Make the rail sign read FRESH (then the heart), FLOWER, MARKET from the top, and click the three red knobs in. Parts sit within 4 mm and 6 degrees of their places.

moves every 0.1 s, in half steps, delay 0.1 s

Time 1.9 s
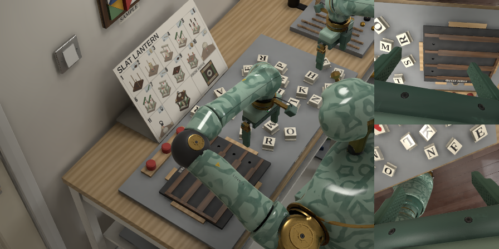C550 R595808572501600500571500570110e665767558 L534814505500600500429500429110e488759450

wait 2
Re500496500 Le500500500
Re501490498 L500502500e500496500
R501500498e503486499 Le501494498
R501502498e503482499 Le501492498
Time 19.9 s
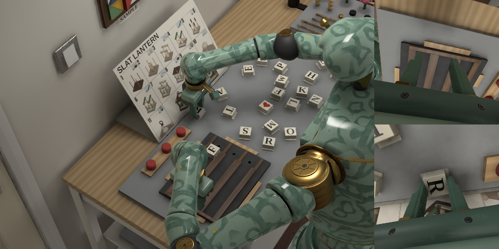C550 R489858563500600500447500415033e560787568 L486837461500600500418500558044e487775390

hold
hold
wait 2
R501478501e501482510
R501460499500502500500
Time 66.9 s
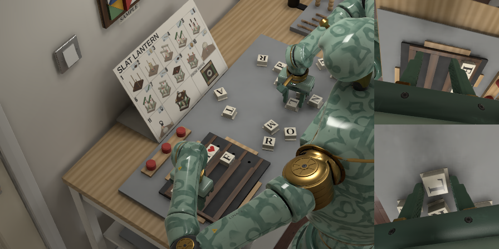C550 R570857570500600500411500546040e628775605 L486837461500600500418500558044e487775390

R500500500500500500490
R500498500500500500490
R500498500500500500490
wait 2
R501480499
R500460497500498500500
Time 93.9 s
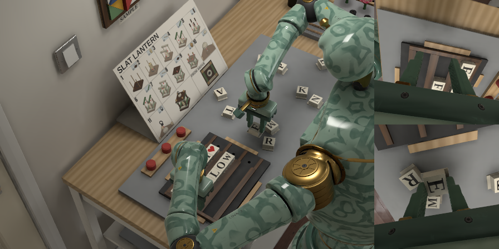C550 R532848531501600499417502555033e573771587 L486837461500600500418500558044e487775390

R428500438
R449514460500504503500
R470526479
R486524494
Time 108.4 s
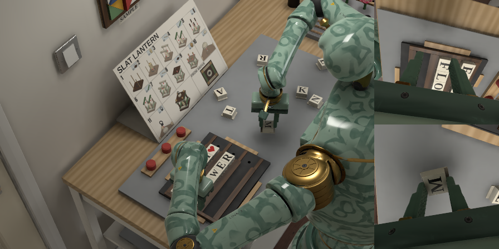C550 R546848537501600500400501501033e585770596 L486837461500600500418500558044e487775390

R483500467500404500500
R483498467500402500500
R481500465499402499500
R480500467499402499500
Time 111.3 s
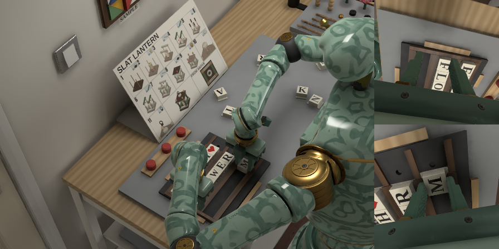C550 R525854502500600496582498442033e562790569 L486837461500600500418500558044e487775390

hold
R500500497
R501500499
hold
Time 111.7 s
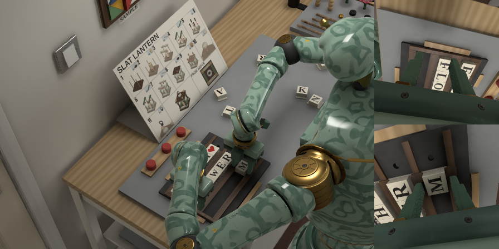C550 R524854501499600496582499442044e561791567 L486837461500600500418500558044e487775390

hold
R500484500
R500472503
R496474528500504500500
R491484558501512499500
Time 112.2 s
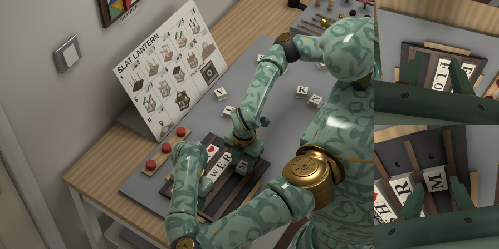C550 R524851502499600496582499442044e560789567 L486837461500600500418500558044e487775390

R484492589501518499500
R482496610501520499500
R481498620501522499500
R481498620501524499500
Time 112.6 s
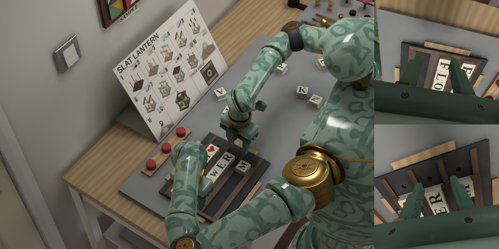C550 R520850523499600497573499432044e570785581 L486837461500600500418500558044e487775390

R481496620501524499500
R481498620501522499500
R479498621503522500500
R479498621503524500500
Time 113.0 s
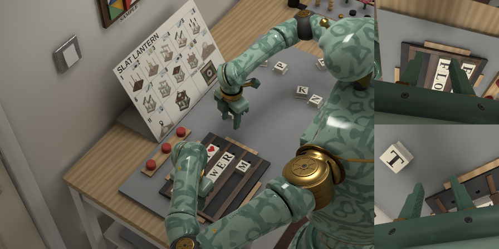C550 R516849546500600497562498421044e577784587 L486837461500600500418500558044e487775390

R481496620503524500500
R482498615503522500500
R484508600503518500500
R488516580503516500500
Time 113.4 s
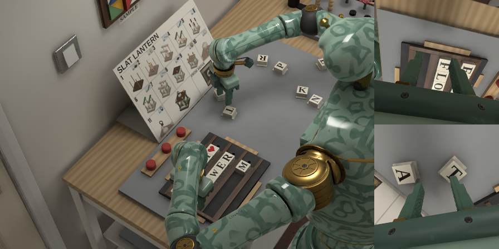C550 R511849572500600499547499412044e581783591 L486837461500600500418500558044e487775390

R490514551503510500500
R494510525501504501500
hold
R500500500
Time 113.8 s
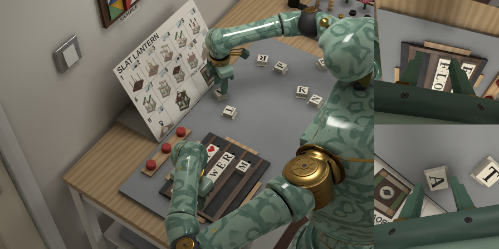C550 R509853585501600499540499408044e581785590 L486837461500600500418500558044e487775390

hold
hold
hold
R500516497
R499530493
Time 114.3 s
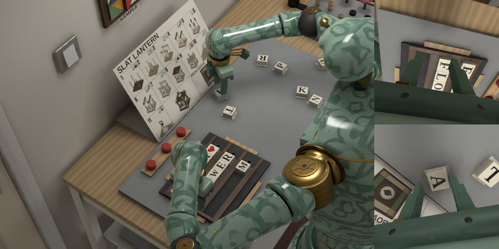C550 R509853585500600500540500408044e581785590 L486837461500600500418500558044e487775390

R500528494
R500516497
R501506499
hold
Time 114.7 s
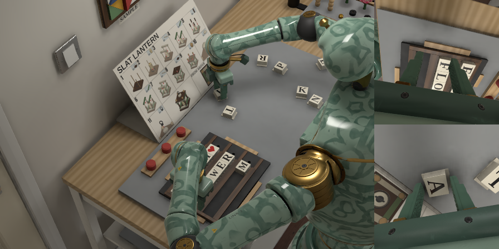C550 R509858584500600500540500408044e580788588 L486837461500600500418500558044e487775390

hold
R500500500500500500460
R500500500501500499460
R501498499500500500460
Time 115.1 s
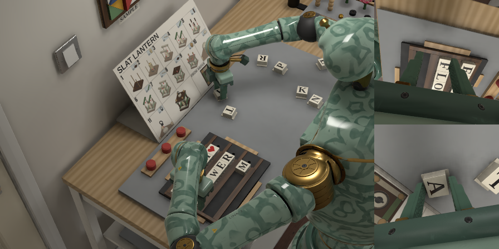C550 R509859584500600500540500408033e580788588 L486837461500600500418500558044e487775390

R501498499
hold
hold
R500478500
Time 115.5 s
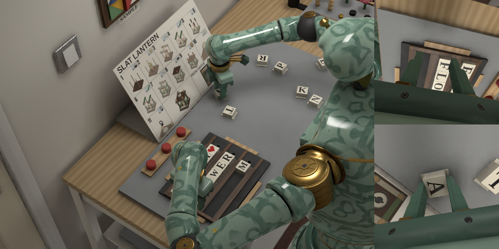C550 R509858584500600500540500408033e580788588 L486837461500600500418500558044e487775390

R502460496500502500500
R506456486500514500500
R511464473500530500500
R516478450500552500500
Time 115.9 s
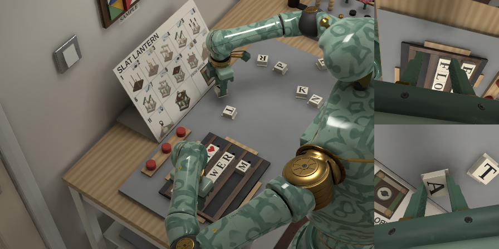C550 R510850581500600500529500404033e582783591 L486837461500600500418500558044e487775390

R522492430500572500500
R527496417500586500500
R528498410499592501500e493478501
R530502406499594501500
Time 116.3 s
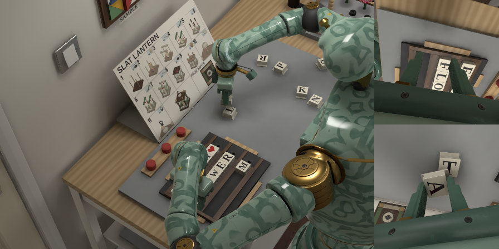C550 R515849566500600500477500403033e582781592 L486837461500600500418500558044e487775390

R530500406497596500500
R528500408497596500500
R528500408497596500500
R528500408499596501500
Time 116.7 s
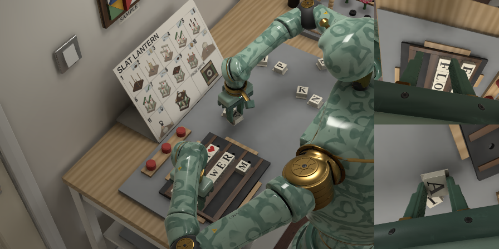C550 R522849544500600499414500450033e577776589 L486837461500600500418500558044e487775390

R528500408500598500500
R528500408499596499500
R528500408497594500500
R525500419499586501500
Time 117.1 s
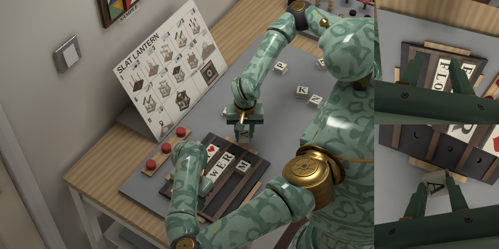C550 R528849523500600499402501519033e568772582 L486837461500600500418500558044e487775390

R522502433499572501500
R516510452497550500500
R508518473499530499500
R503516489500514500500
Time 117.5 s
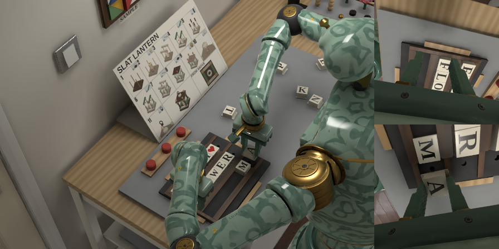C550 R532851513501600498417501556033e562771575 L486837461500600500418500558044e487775390

R502510496
R501504499
hold
hold
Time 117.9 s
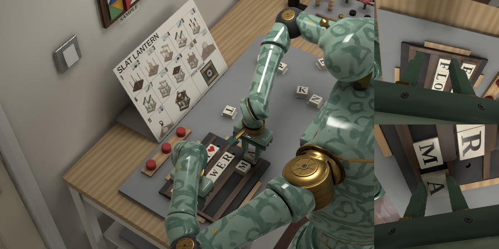C550 R532853512500600499418501558033e562772575 L486837461500600500418500558044e487775390

R501506501497500500500
R501512501
R501512501
R499508496500498500500
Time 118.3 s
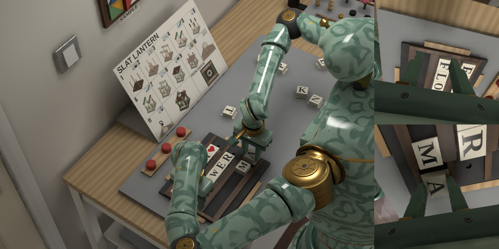C550 R532854512500600497418502558033e562773575 L486837461500600500418500558044e487775390

R491506484
R481500471
R473500460
R470500457
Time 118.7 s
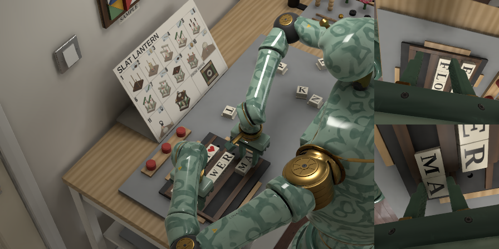C550 R528855507501600497418502557033e558775570 L486837461500600500418500558044e487775390

R478498468
R489498483499500501511
R496500493
R499500499
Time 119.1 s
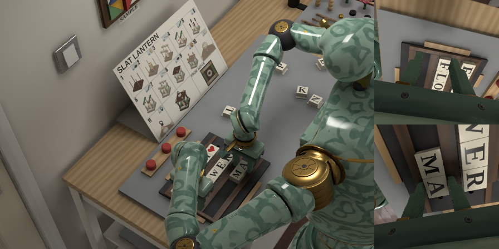C550 R525855502500600497418502557044e556775566 L486837461500600500418500558044e487775390

hold
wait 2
R501484501
R501470504500498500500
R506472527500488500500
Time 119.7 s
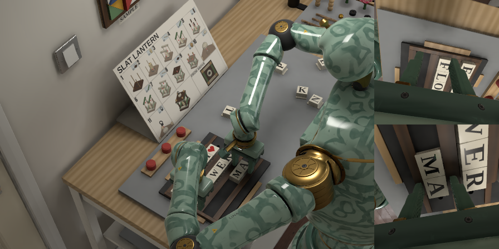C550 R525854502500600497418502557044e556774566 L486837461500600500418500558044e487775390

R514480556500474500500
R520488588500460500500
R525496611501450499500
R527500620501444499500
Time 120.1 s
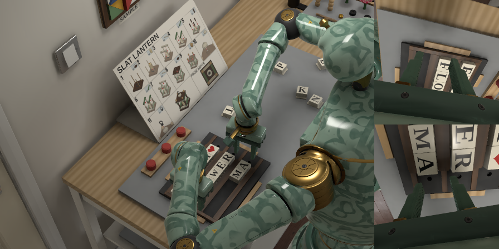C550 R527849514500600497409501541044e562772576 L486837461500600500418500558044e487775390

R527498620501444499500
R527498620501444499500
R527500620501444499500
R526500621501444499500
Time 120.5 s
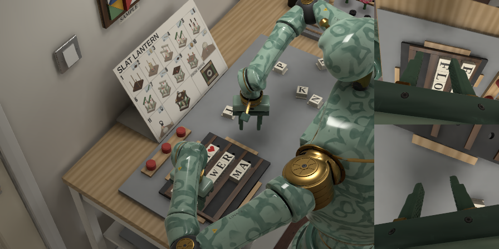C550 R532849540501600497400501500044e580773592 L486837461500600500418500558044e487775389

R526498621500444500500
R525498620500444500500
R526500621501444499500
R526500621503444500500
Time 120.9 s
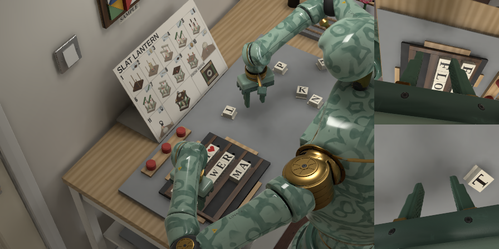C550 R538849570501600498411500454044e603774602 L486837461500600500418500558044e487775389

R526498618501444501500
R526498618501444501500
R526498621503444500500
R526498621503444500500
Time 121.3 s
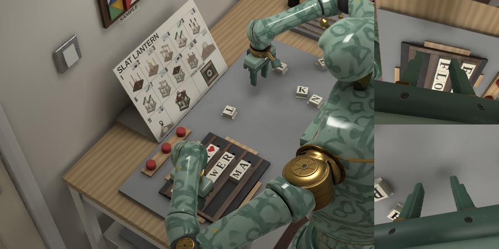C550 R543849593501600498434499425044e612775604 L486837461500600500418500558044e487775390

R523500615501446501500
R520508600501454501500
R514514580501462501500
R510514551503474500500
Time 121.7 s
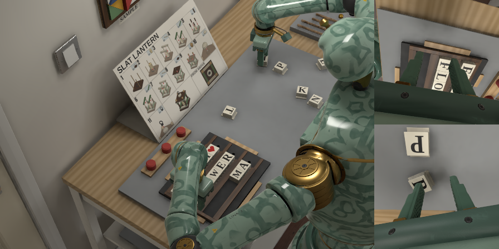C550 R548850618501600499467499406044e617777605 L486837461500600500418500558044e487775390

R505508526503486500500
R500504508
hold
hold
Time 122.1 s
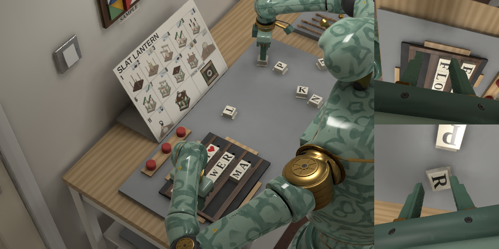C550 R550853626500600500479500402044e617779604 L486837461500600500418500558044e487775390

hold
hold
R497506494
R495514491499498501500
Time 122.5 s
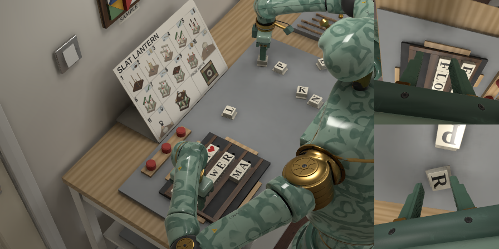C550 R549853625500600500479500402044e616779604 L486837461500600500418500558044e487775390

R495520494
R499520499e493502498
R501516501
R500508500
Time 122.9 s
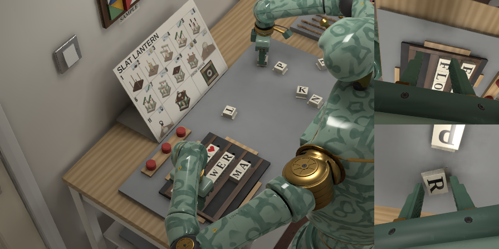C550 R548857625500600500480500402044e615780604 L486837461500600500418500558044e487775390

hold
hold
R500500500501500501460
R501500499500500500460
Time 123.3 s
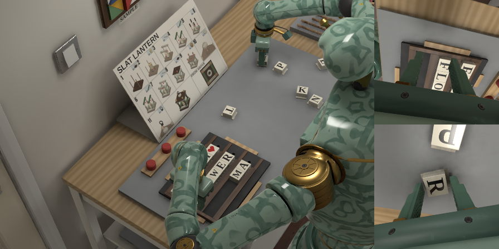C550 R548858625500600500480500402044e615781604 L486837461500600500418500558044e487775390

R501498499500500500460
R500498500500500500490
R500498500500500500490
R500498500500500500490
hold
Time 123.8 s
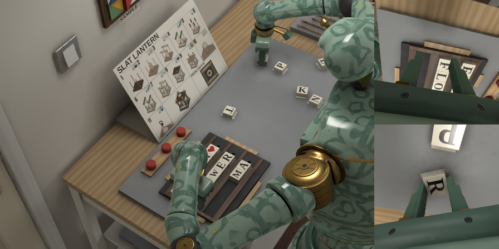C550 R548858625500600500480500402033e615781604 L486837461500600500418500558044e487775390

hold
R501500499
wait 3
R500478500
R500460497
R499456482500508500500
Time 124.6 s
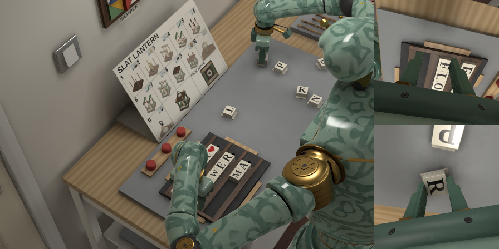C550 R548855625500600500480500402033e615780604 L486837461500600500418500558044e487775390

R496464460500520500500
R489478430500536500500
R486490403499548499500
R484498386497556500500
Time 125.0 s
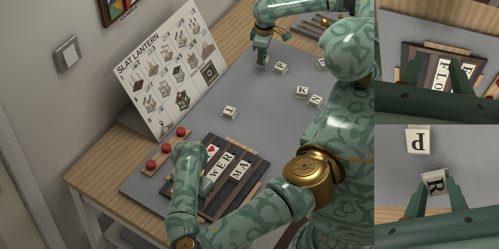C550 R546849610500600501456500410033e617776605 L486837461500600500418500558044e487775390

R481500378497562500500
R481500372497564500500e462488497
R480500371499564501500
R480500371500564500500
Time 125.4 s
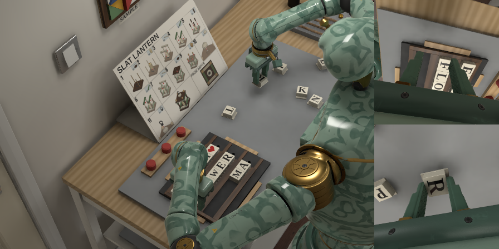C550 R543849587500600500424500435033e613775604 L486837461500600500418500558044e487775390

R480500371499564499500
R480500373497566500500
R480500373497566500500
R481500372497564500500
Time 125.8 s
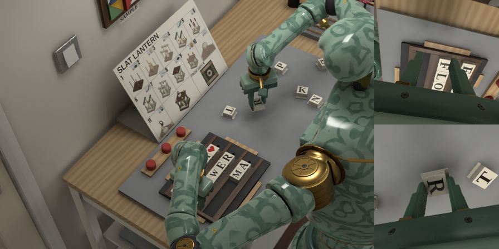C550 R538849556500600499401500485033e593773599 L486837461500600500418500558044e487775390

R480500373500564500500
R480500373500564500500
R483500376500564500500
R484500389499558501500
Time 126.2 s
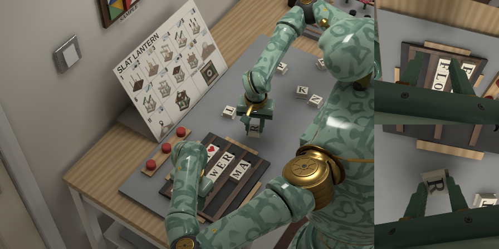C550 R535849531501600499404501526033e577772590 L486837461500600500418500558044e487775390

R486502406499548501500
R491510437497534500500
R495520463497520500500
R499518484
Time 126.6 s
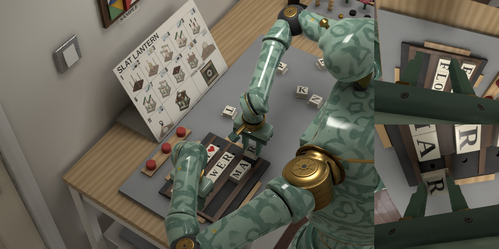C550 R532850514502600499417502555033e563771577 L486837461500600500418500558044e487775390

R499510496
R500506500
hold
hold
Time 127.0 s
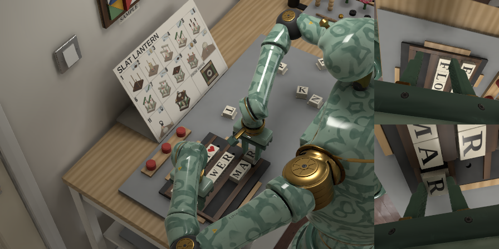C550 R532853512501600498418502557033e562774575 L486837461500600500418500558044e487775390

R501498501
hold
R501504501501502501500
R500508500
R500510500
R497508497
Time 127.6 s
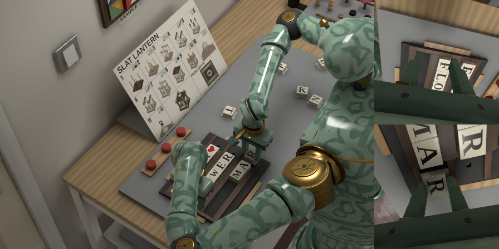C550 R532854512501600499418501557033e562775575 L486837461500600500418500558044e487775390

R491504484
R480500470
R472500461
R470498457
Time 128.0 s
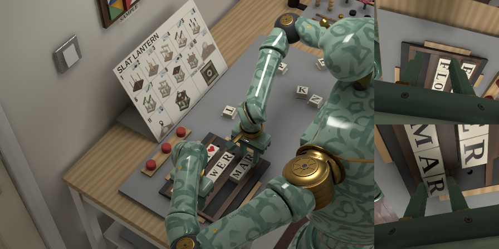C550 R529855508501600499418502557033e558776570 L486837461500600500418500558044e487775390

R478498468
R488498484500500503511
hold
hold
